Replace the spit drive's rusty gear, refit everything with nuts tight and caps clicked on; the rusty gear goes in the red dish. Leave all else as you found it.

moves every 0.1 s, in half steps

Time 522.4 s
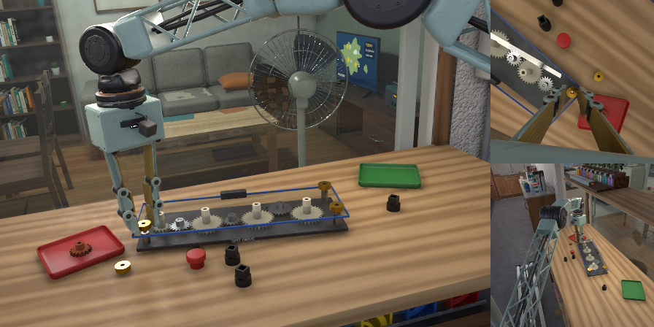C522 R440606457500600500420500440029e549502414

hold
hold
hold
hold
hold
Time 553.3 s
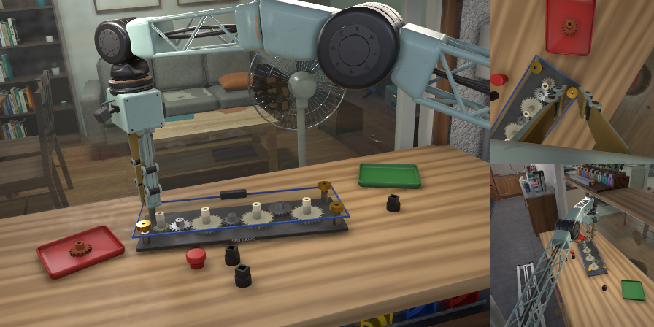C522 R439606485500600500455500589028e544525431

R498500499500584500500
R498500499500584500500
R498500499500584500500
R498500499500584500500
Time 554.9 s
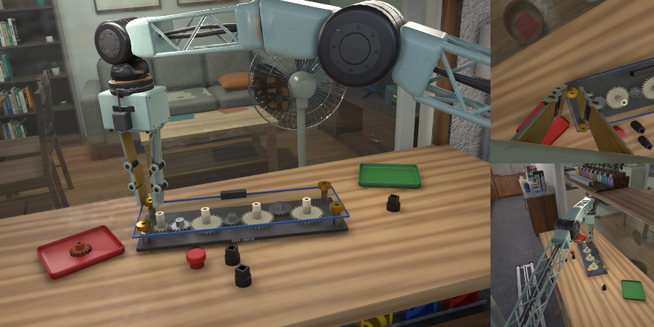C522 R439606484500600500590500457028e544524431

R498500499500584500500
R498500499500584500500
R498500499500584500500
R500500500500584500500
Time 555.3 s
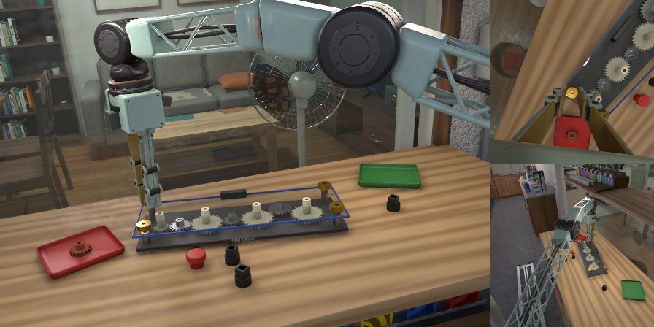C522 R439606484500600500548500412028e544525431

R500500500500584500500
R500500500500584500500
R498500499500582500510
R498500499500562500508
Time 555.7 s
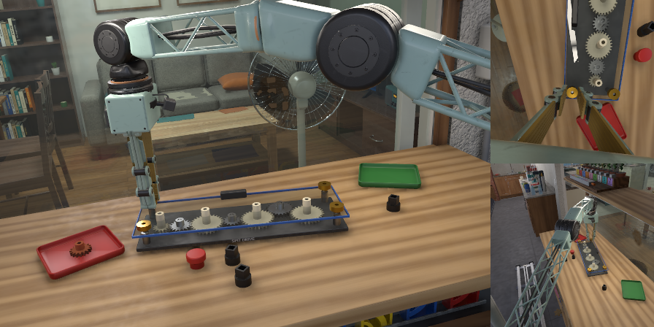C522 R439606484500600500490500400029e544525431

R498500499499530502500
R500500500
R502500501500498500500
R500500500500476500500
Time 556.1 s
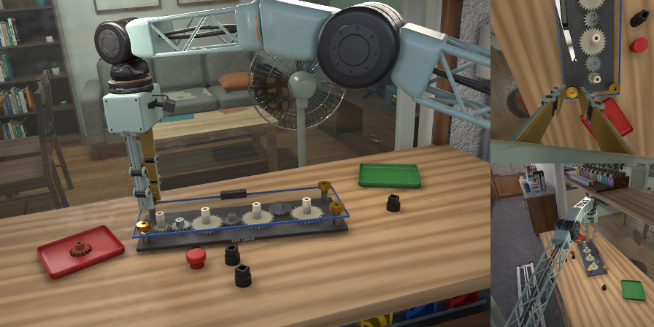C522 R439606484500600500485500401036e544525431

R500500500500444500500
R500498500500422500500
R500500500500416500500
R500500500500416500500
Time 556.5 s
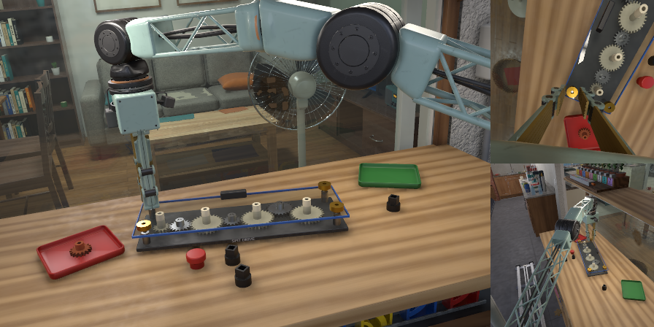C522 R439606484500600500539500408036e544525431

R500500500500416500500
R500500500500416500500
R500500500500418500500
R500500500500416500500
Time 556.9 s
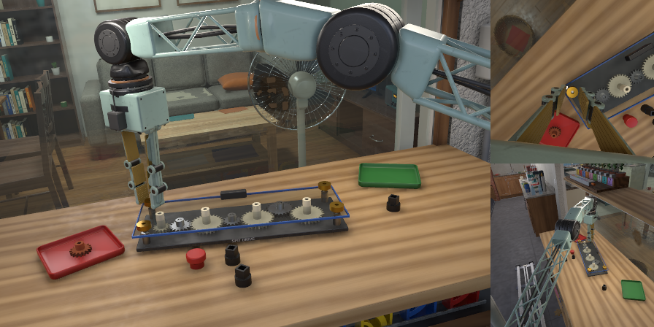C522 R439606484500600500585500448036e544525431

R500500500500416500500
R500500500500418500500
R500500500500416500500
R500500500500416500500
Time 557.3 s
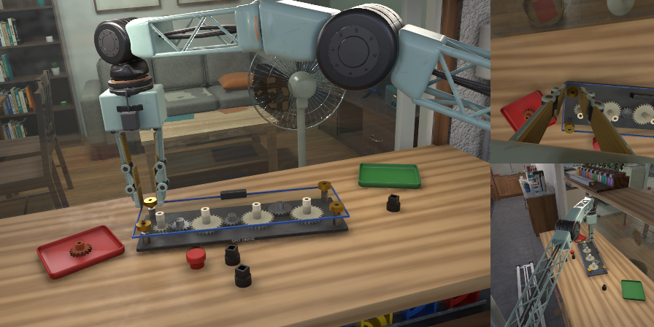C522 R439606484500600500600500508036e544526431

R500500500502416501500
R500500500502418501500
R500500500500418500500
R500502500500416500500
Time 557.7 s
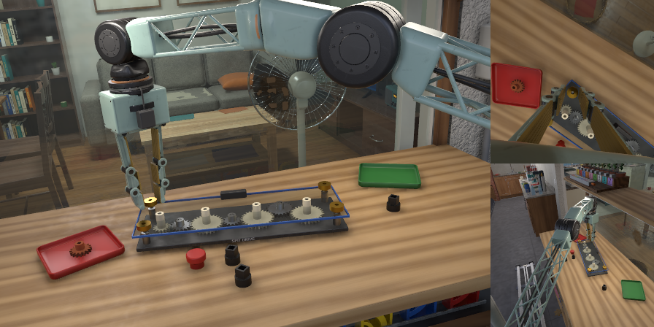C522 R439606485500600500577500564036e544525431

R500500500500416500500
R501496498500416500500
R500500500501416498500
R500502500501416498500
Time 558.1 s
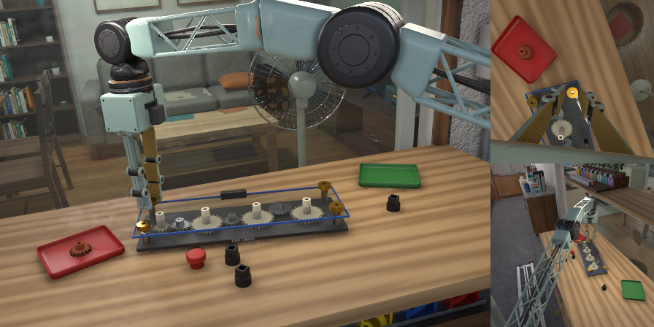C522 R439606484500600500525500597036e544525431

R500500500500418500500
R500502500500418500500
R500498500500416500500
R500500500500416500500
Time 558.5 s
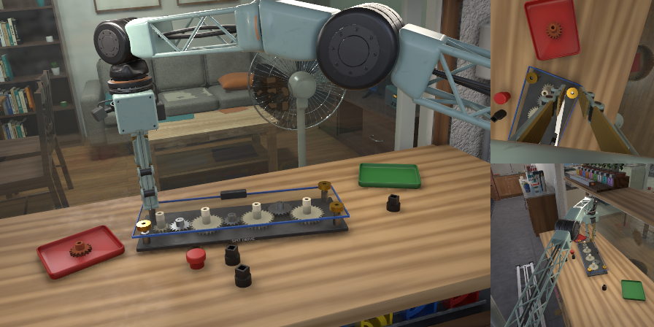C522 R439606484500600500464500593036e544525431

R502500501500416500500
R500500500500418500500
R500500500500418500500
R500500500500416500500
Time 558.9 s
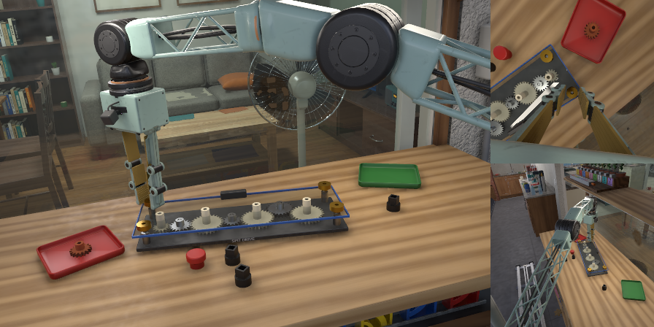C522 R439606484500600500417500556036e544525431

R500498500500416500500
R500502500500416500500
R500502500500416500500
R500498500500416500500
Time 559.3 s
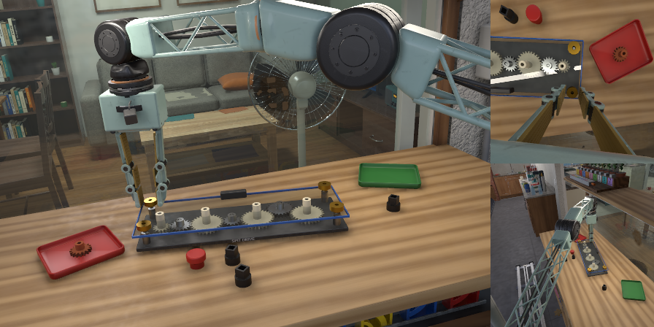C522 R439606484500600500400500497036e544525431

R500500500500418500500
R500500500500418500500
R500500500500434500500
R500500500500468500500
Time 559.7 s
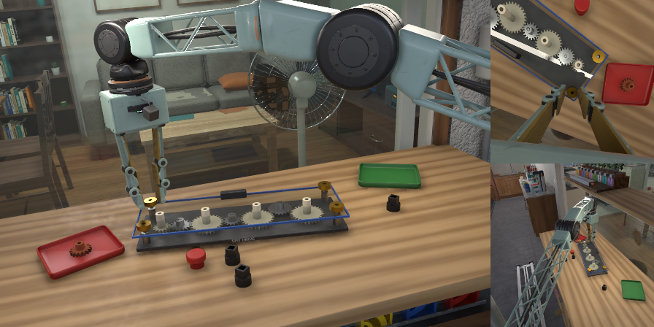C522 R439606484500600500415500447036e544526431

R500500500
hold
R500500500500500500464
R500500500
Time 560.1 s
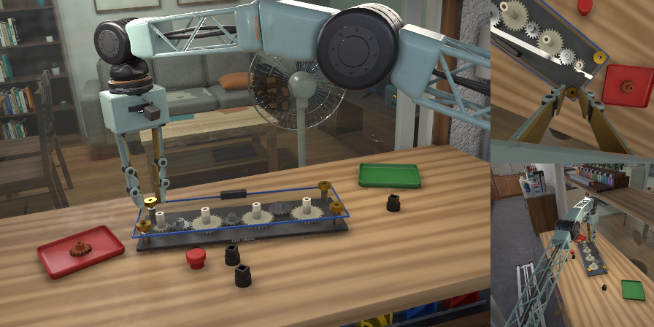C522 R439606484500600500415500447036e544525431

hold
hold
hold
hold
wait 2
